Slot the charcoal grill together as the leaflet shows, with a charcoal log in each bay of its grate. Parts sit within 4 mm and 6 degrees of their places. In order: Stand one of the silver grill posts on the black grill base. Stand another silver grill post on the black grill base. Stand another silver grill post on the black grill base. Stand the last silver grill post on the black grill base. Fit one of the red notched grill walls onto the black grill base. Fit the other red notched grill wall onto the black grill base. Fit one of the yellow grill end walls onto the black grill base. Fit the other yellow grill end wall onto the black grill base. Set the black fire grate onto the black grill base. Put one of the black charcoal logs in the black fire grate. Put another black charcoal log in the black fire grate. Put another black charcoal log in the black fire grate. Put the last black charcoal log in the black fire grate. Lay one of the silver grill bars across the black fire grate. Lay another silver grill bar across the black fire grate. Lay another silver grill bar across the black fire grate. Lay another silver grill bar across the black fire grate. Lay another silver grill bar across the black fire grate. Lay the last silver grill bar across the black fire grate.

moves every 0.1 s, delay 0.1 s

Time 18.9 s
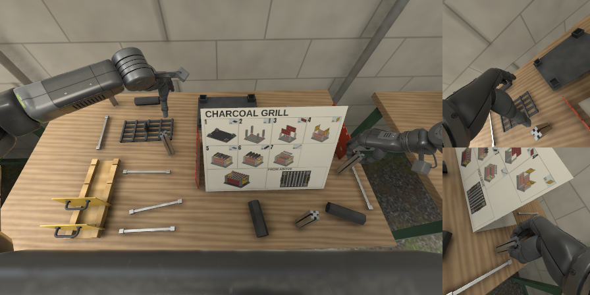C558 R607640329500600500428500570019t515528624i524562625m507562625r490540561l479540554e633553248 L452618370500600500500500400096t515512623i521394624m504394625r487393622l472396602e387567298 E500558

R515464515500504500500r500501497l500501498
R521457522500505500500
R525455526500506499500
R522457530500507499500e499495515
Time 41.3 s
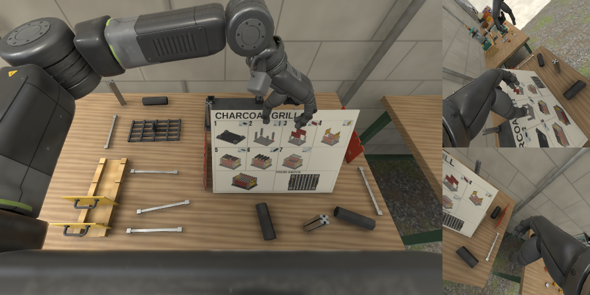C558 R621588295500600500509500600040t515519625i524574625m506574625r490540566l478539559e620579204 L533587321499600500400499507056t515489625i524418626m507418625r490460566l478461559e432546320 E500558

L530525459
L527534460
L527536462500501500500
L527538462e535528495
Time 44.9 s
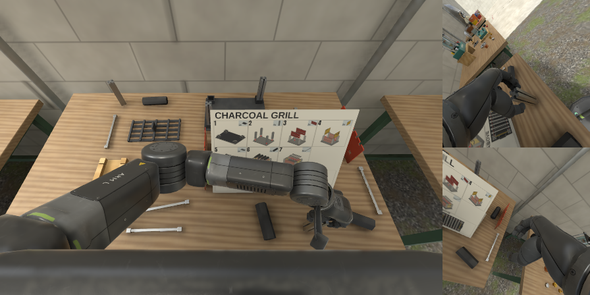C558 R620588296500600500509500600040t515519625i524574625m506574625r490540566l478539559e620578205 L565641280500600500401500513033t515479624i524430625m507431625r490460566l478461559e464598300 E500558

Lt500496500i500504500m500505500
Lt500496500i500504500m500505500
Lt500496500i500504500m500505500
Lt500495500i500504500m499500500
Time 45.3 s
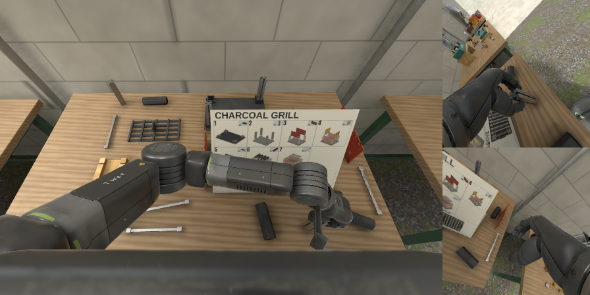C558 R620588296500600500509500600040t515519625i524574625m506574625r490540566l478539559e620578205 L565641280500600500401500513024t515474624i524435625m507436625r490460566l478461559e464598300 E500558

Lt500501500i500504500
Lt500498499i499500500m500502499
Lt500492498i499503499m500506498r500500499l501500499
Lt501484496i499505498m500508497r500500497l501500497
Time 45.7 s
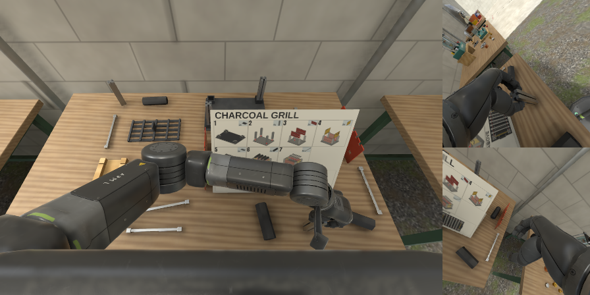C558 R620588296500600500509500600040t515519625i524574625m506574625r490540566l478539559e620578205 L565641280500600500401500513022t515474625i524438626m506437625r490460566l478461559e464598300 E500558

Lt502481495i499508498m500509497
Lr500500497
Lt501483495r500500497l501499497
Li499508497
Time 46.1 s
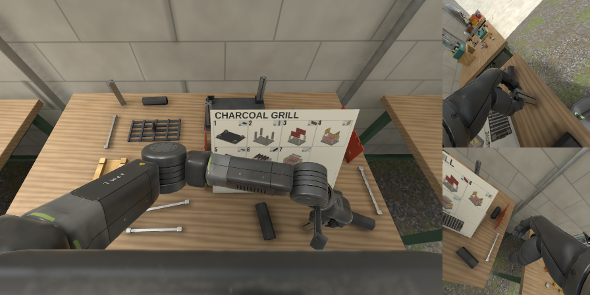C558 R620588296500600500509500600040t515519625i524574625m506574625r490540566l478539559e620578205 L565641280500600500401500513019t515472624i524438625m507438625r490460563l479461557e464598300 E500558

L499498501r500500497
L499496501r500500497l500500498
L499492501
L499489500m499510496r500499497l500500498
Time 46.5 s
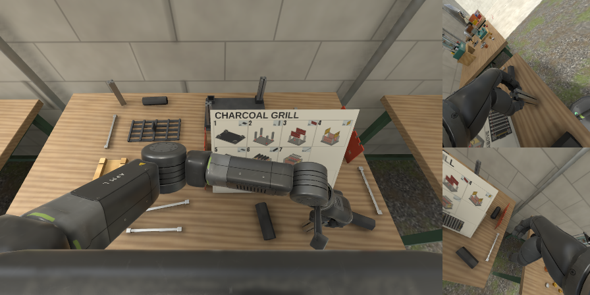C558 R620588296500600500509500600040t515519625i524574625m506574625r490540566l478539559e620578205 L564641280500600500401500513019t515472624i524438625m507438626r490460560l479460554e464598300 E500558

L499489500
L499491500
Lr500499499l500499499
L500497501
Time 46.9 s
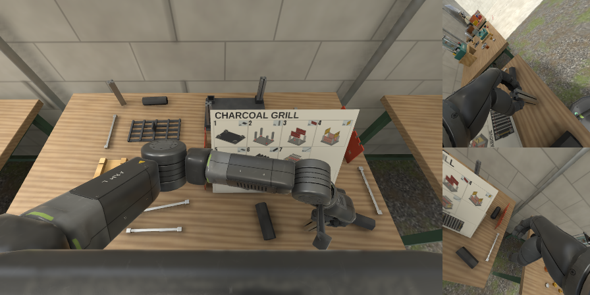C558 R620588296500600500509500600040t515519625i524574625m506574625r490540566l478539559e620578205 L564637280500600500401500513019t515472624i524438625m507438625r490459557l479460552e464597301 E500558

hold
Lt502483495r499499499l500499500
hold
B501500500
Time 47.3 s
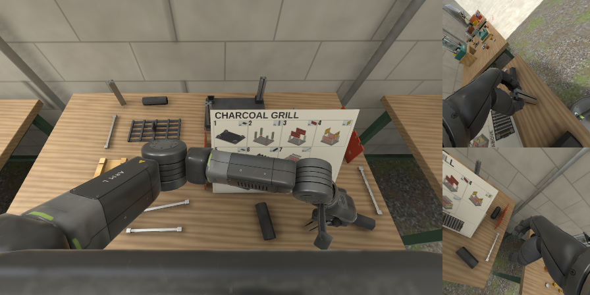C558 R620588296500600500509500600040t515519625i524574625m506574625r490540566l478539559e620578205 L565637280500600500401500513019t515472624i524438625m507438625r490458557l478459551e465596301 E500558

B509500500
B524500500
B538500500
B544500500
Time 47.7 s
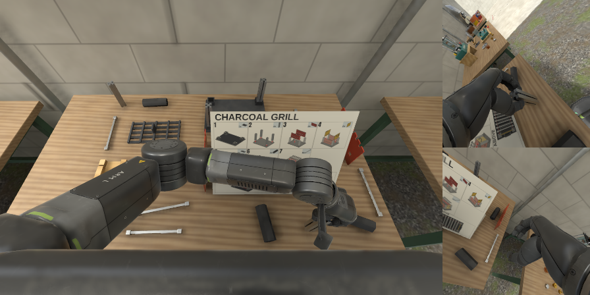C557 R620588297500600501509499600040t515519625i524574625m506574625r490540566l478539559e620578208 L565636281500600501401500513019t516472624i524438625m507438625r490458556l478458551e465597304 E500558

B541500500
B529500500
B513500500
hold
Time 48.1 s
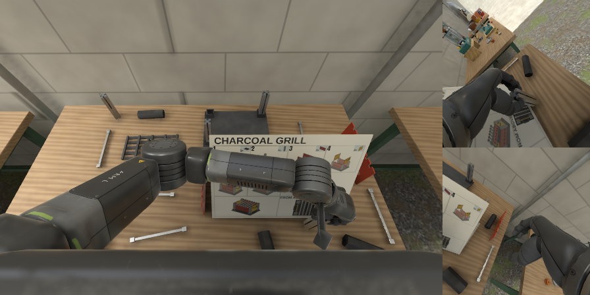C558 R620589295500600499509501600040t515519625i524574625m506574625r490540566l478539559e620578201 L565637279500600499401500513019t516472624i524438625m507438625r490458556l478458551e464596297 E500558

hold
hold
hold
L498500507
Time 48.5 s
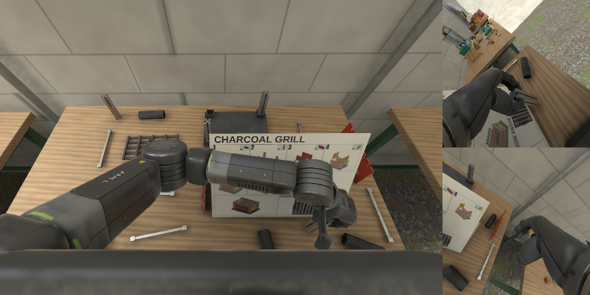C558 R620588296500600501509499600040t515519625i524574625m506574625r490540566l478539559e619579207 L565636280500600501401500513019t516472624i524438625m507438625r490458556l478458551e465597303 E500558

hold
hold
hold
hold
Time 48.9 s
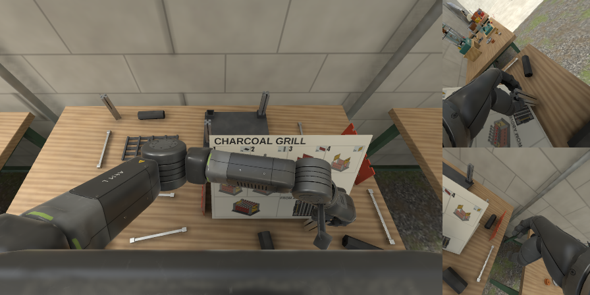C558 R620589296500600500509500600040t515519625i524574625m506574625r490540566l478539559e620578204 L564637279500600500401500513019t516472624i524438625m507438625r490458556l478458551e464597300 E500558

hold
L499495502
L498490505
L497479509
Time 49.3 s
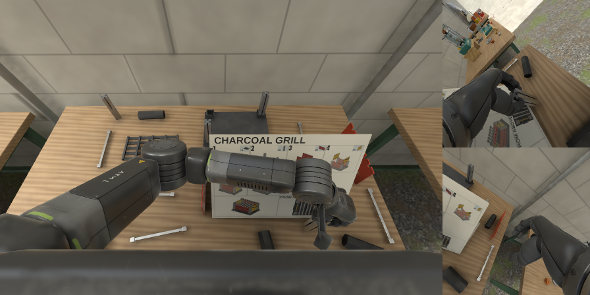C558 R620588296500600500509500600040t515519625i524574625m506574625r490540566l478539559e620578205 L564636280500600500401500513019t516472624i524438625m507438625r490458556l478458551e464596301 E500558

L495468512500499500500
L494455516e500465522
L493447520500499500500e499445531
L493442522500499500500e497430533
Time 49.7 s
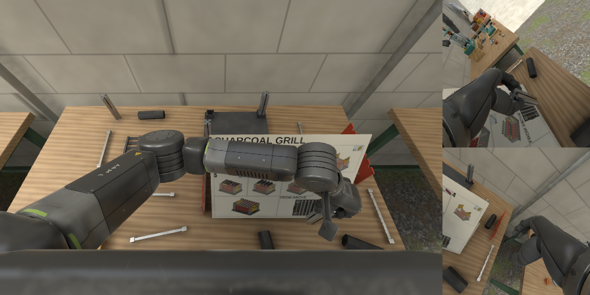C558 R620588296500600500509500600040t515519625i524574625m506574625r490540566l478539559e620578205 L563625284500600500401500512019t516472624i524438625m507438625r490458556l478458551e464590306 E500558

L492442522e495427527
L492441522500498501500e494426520
L492441522e492426513
Re500500500 L493440521e492428506
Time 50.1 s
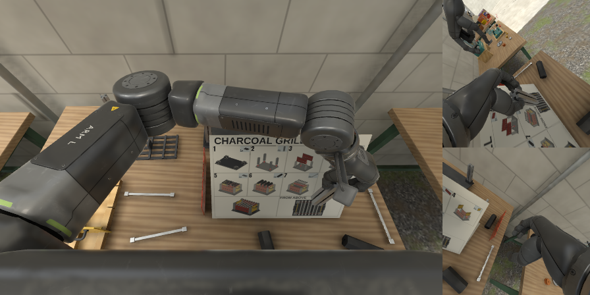C558 R620589296500600500509500600040t515519625i524574625m506574625r490540566l478539559e620578205 L561603292499600500401499511019t516472624i524438625m507438625r490458556l478458551e461562317 E500558

L493441522499499500500e491432500
L493441521499498500500t500483495i499507498r500499499e491434494
L492443523e491442491
L491447526500498500500e491454490
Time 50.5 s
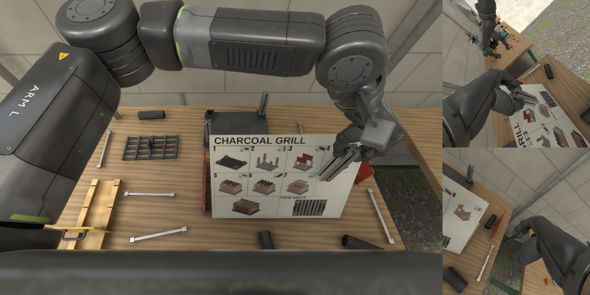C558 R620588296500600500509500600040t515519625i524574625m506574625r490540566l478539559e620578205 L558580300499600500400499509019t516472624i524438625m507438625r490458556l478458551e457535318 E500558

L489455531e492468492
L486468539500499500500e492486497
L484481547500499500500e493502502
L483497552e494512505
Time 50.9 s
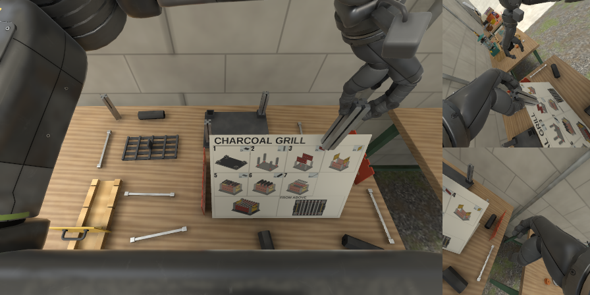C558 R620589296500600500509500600040t515519625i524574625m506574625r490540566l478539559e620578205 L555562312499600500400499507019t515472624i524438625m507438625r490457556l478458551e453521315 E500558

L484510551500498500500
L485524545
L487536537500498501500
L489547530
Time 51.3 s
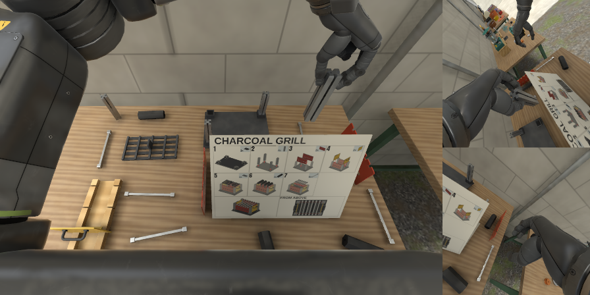C558 R620589296500600500509500600040t515519625i524574625m506574625r490540566l478539559e620578204 L549565331499600500400499505019t515472624i524438625m507438625r490457556l478458551e450527317 E500558

L491552526500499500500
L491554525501499500500
L491555525501498500500
L491555525
